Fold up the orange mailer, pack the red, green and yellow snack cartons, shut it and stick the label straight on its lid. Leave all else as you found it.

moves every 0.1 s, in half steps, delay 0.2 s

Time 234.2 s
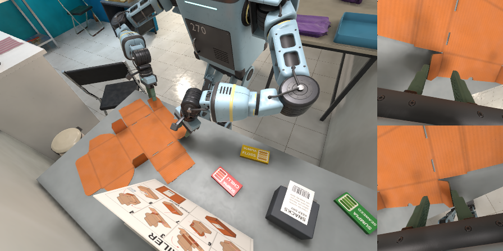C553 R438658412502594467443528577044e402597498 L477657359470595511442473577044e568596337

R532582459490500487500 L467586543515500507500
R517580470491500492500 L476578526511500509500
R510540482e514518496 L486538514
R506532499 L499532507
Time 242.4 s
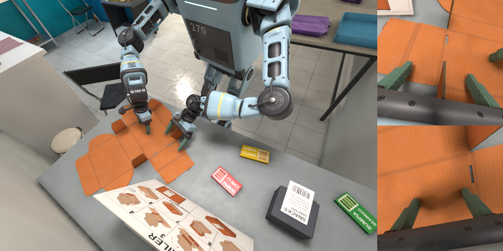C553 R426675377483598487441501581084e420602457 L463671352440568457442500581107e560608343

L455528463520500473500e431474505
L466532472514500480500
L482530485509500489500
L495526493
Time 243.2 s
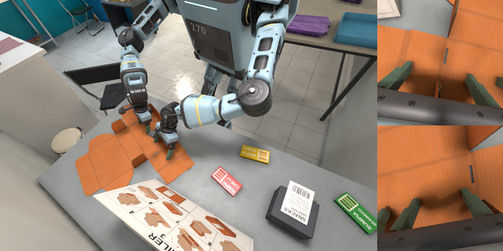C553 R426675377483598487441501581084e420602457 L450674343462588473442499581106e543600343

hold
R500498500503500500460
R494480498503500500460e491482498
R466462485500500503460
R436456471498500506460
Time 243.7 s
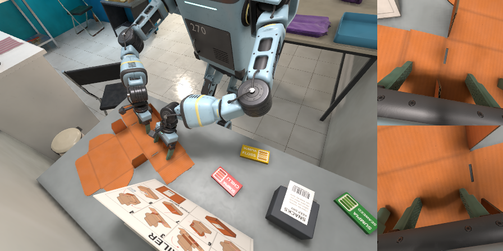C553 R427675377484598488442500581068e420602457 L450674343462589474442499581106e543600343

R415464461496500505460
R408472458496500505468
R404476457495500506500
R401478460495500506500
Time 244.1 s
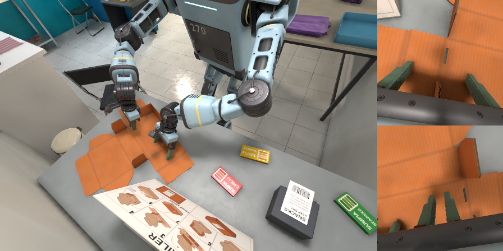C553 R413666371480597486442500581011e419596455 L450674343462589474442499581106e543600343

R399486478496500505500
R402494497496500505500
R428502518
R463506529e468496533
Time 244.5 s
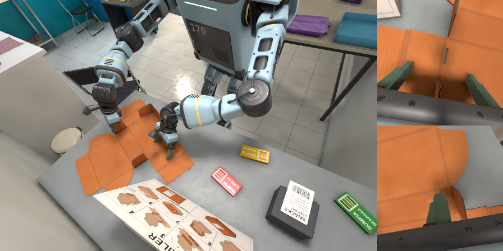C553 R392662366476596483442500581000e423593448 L450674343462589474442499581106e543600343

R484508523
hold
hold
R498506499
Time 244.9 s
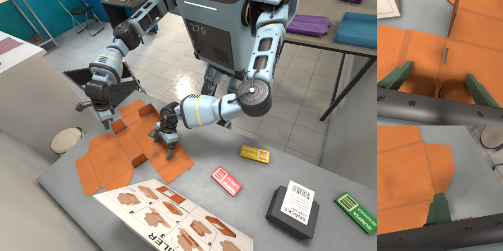C553 R384662370475595482442500581000e420592452 L450674343462589474442499581106e543600343

hold
R498504499
R506502499
R515502504502500501500
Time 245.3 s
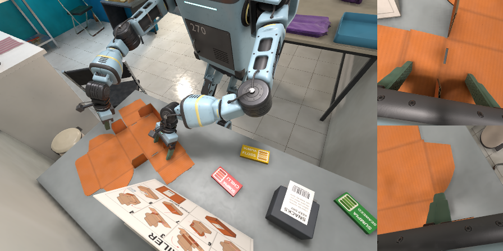C553 R384662370475595482442501581000e420592452 L450674343462589474442499581106e543600343

R522492511500500503500
R526480516497500503500
R533476522497500503500
R539478525497500503500
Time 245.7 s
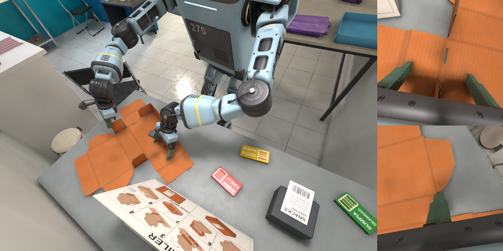C553 R388660372473594481442500581000e417592455 L450674343462589474442499581106e543600343

R542486527497500503500
R545494530500500503500
R549502532500500503500
R547510531497500503500e484500528
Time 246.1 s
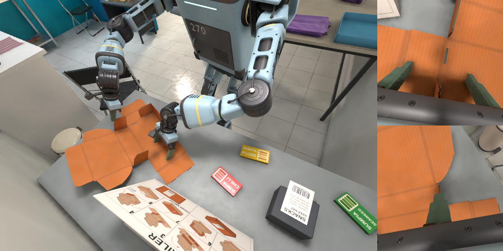C553 R395653377469592477442501581000e410589465 L450674343462589474442499582106e543600343

R546518533497500503500
R543524530499500504500
R541530529499500504500
R539536525497498503500
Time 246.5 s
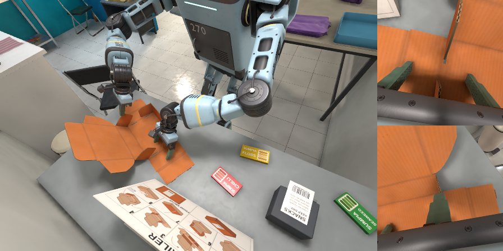C553 R405653384465590475442500581000e406589471 L450674343462589474442499582106e543600343

R530538520496500505500
R521534515
R509524508499500502500
hold
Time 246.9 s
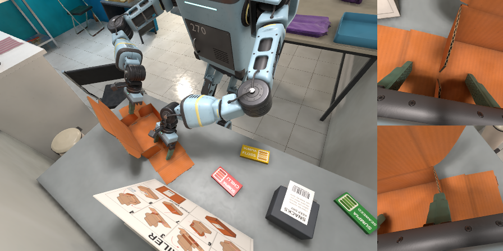C553 R413658390462588472442500581000e406593475 L450674343462589474442499582106e543600343

R497510497
hold
L501524496497498500460
R498510499 L499516494496498502460
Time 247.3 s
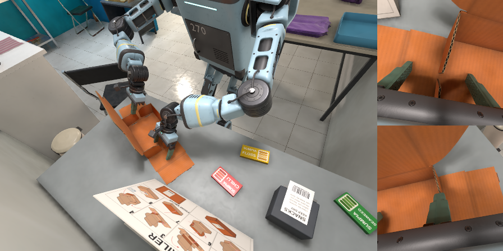C553 R414660390461588471442501581000e406594476 L450674343462589474442499582106e543600343

R500510500503502500500 L497508495495500503460
L492502491491500508460
L488498490489500514460
L489500494493500512460
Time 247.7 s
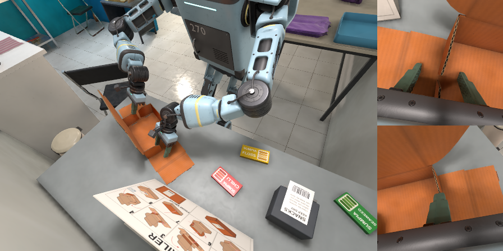C553 R414660391461588473442500582000e406595475 L450673343460587472442500581065e543601343

L494504498496500505460
R498508499 L498504499499500502471
hold
hold
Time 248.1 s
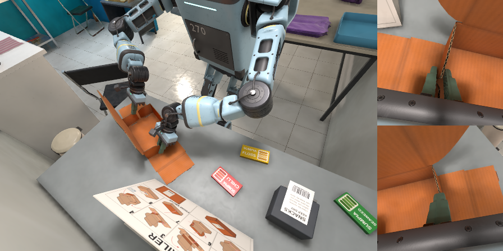C553 R414660390461588473442500582000e406594475 L448672342456584468442500581008e544602343

R498508499500500500500
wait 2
R488480498497500503540e495484503
R483454502495500506540e488472511
R491450526493500512540e482476532
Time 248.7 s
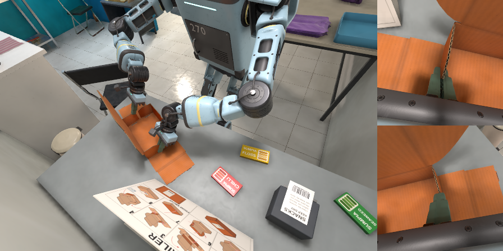C553 R414660390461588472442500582000e406594475 L448672342455584468442500581003e544602343

R506468559490500515537e479490553
R517490579490500515500e482504563
R525506586490500515500e487514562
R531518591491500514500e493520562
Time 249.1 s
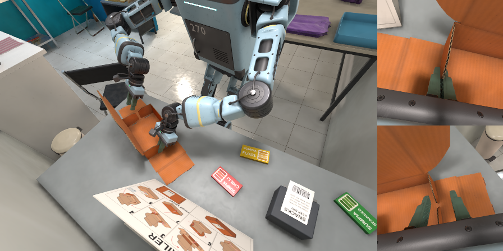C553 R413651397454583467442500582046e402590482 L448672342455584468442499581003e544602343

R530516590491500514500e497520560
R530518590491500514500e500524557 L500496500
R528524588491500514500e504528555 L500484500
R519538578491500514500e509532552 L500470500
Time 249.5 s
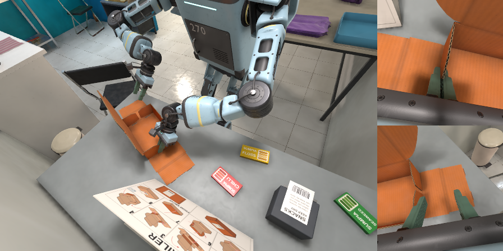C553 R419653416446575461442500581055e401593495 L448672342455584468442500581003e544601343

R507554563493500512500e513532544 L498462499
R499568546494500508500e513532531 L500468500
R491564524496500505500e510526519 L499476502
R492540509e506514508 L499486502
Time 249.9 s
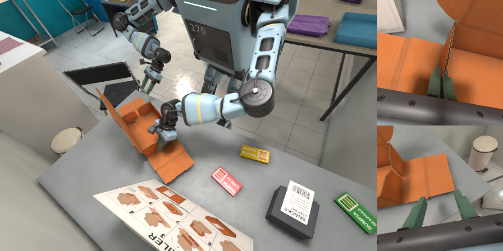C553 R423659431440567457442500581055e402600506 L448668341455583468442500581003e545599341

L500494500
R500502500500500500500
hold
hold
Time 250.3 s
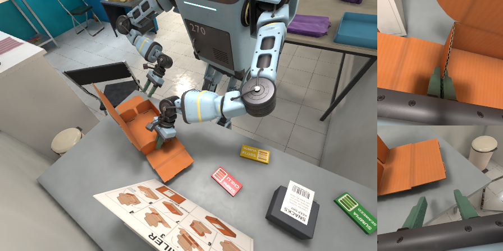C553 R422670436438564455442500581055e404603509 L448663342455583468442500581003e545597341

hold
hold
L500500503
hold
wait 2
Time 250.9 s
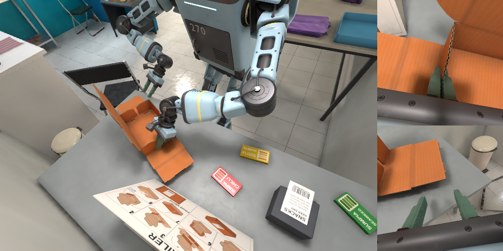C553 R422670436438564455442500581055e404603509 L448663342455584468442500581003e545597341

R489514491
R478526479500502500500
R469520472
R461504468499500502500 L500502500
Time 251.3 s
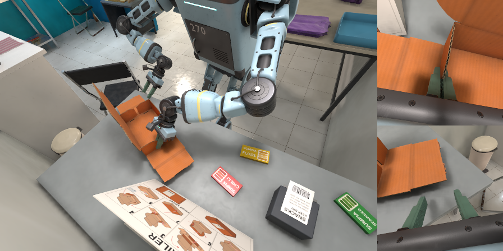C553 R420672435438564456442500582055e404603509 L448663342455584468442500581003e545597341

R463474472495500506500e492480491 L500512500
R475448477495500509500e489474491 L500528500
R489428473496500507500e489472488 L500540503
R504422467499500502500e488472480 L502544501
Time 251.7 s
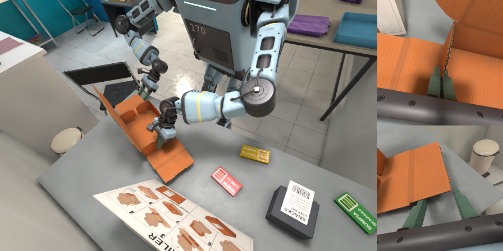C553 R413670428435562455443500582054e403602506 L448665342456584468441500581003e545598341

R519424458505500491500e490468465 L503534500
R530432452511500483500e491466454 L503522497
R535444446515500476500e496468442 L500512500
R536462444517502473500e500474435 L502512501
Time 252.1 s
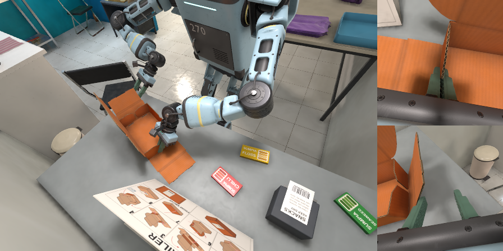C553 R414654421437564456442500582054e401596502 L448672342455583469441498581004e544602343

R536478444520502473500
R536488444519500474500
R533500447513500477500
R529510449508500484500
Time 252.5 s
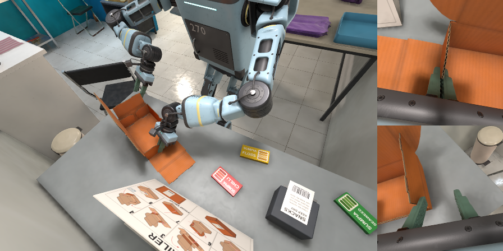C553 R422646409450580466443499582054e401590489 L448672342455584468441499580003e544602343

R519522448505500491500e520508451
R511534449e520512457
R494544456e516518472
R482552465
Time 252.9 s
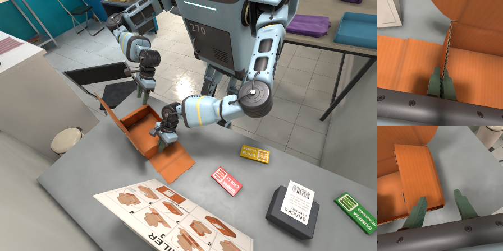C553 R428649399459587472443499582054e404591477 L448672342456584468441500580003e544602343

R472554471
R465556476
R464558483
R465554492
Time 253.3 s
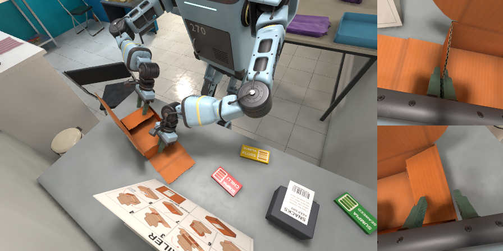C553 R424660392459587472443500582055e407595473 L448672342456584467440500580003e543602343

R470546499e503512505
R477536502
R486520501
hold
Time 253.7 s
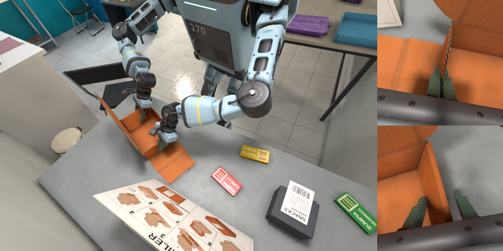C553 R418670390459587471443500582055e409600473 L448672342456584467440500580003e543602343

hold
hold
R496500502500496500460
R495502503500492500460
R493500505500492500461
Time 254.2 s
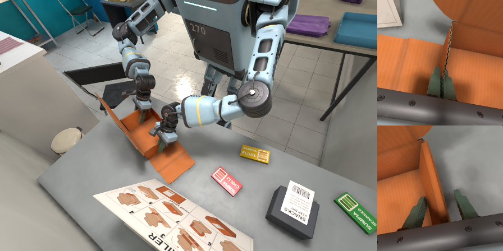C553 R417672391459587471443500582055e409600474 L448672342456584467440500580003e543602343

R491500508502494501500
R488504508
R493510505
R495512503
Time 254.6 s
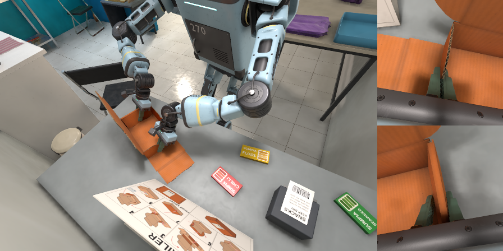C553 R417671391462587468438502579021e408600476 L447672342455584468441499581003e543602343

R495516503
R495518503
hold
hold
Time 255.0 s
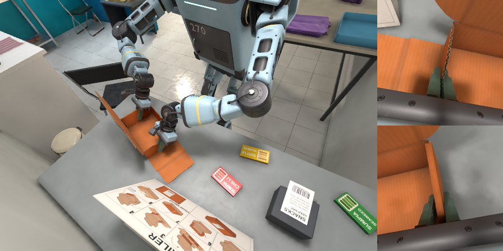C553 R416672391462586467438502578016e408600476 L447672342456584468441500581003e543602343

R496516502504500501490
R496512502
R496510502504500501493
R498506499503498500495
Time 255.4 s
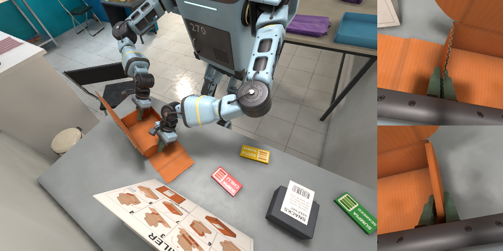C553 R416672391461586468438502579013e408600476 L447672342456584467441500581003e543602343

R498506499503498500495
R498508499
R498516499
R498526499
R498534499
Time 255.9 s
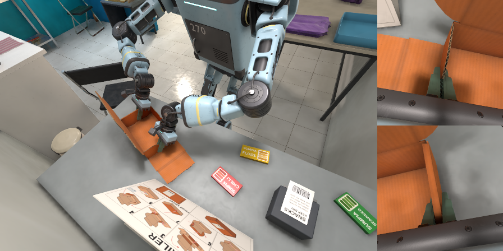C553 R416672392460586469438500579009e408600476 L448672342456584467441500581003e543602343

R498540499
hold
hold
R500536500
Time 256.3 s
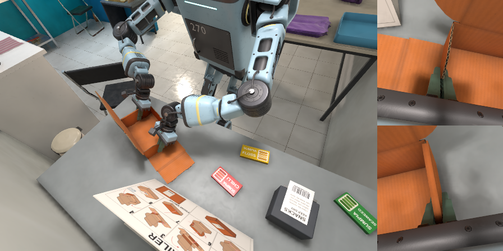C553 R416672392460586469439500579010e408601476 L448672342456584467441500581003e543602343

hold
R500536500501498498510
R500536500501498498507
hold
R496526499500500503500
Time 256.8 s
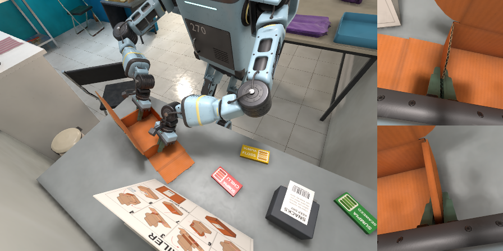C553 R416674392461587469438501579019e408601476 L448672342456584468441500581003e543602343

hold
hold
hold
hold
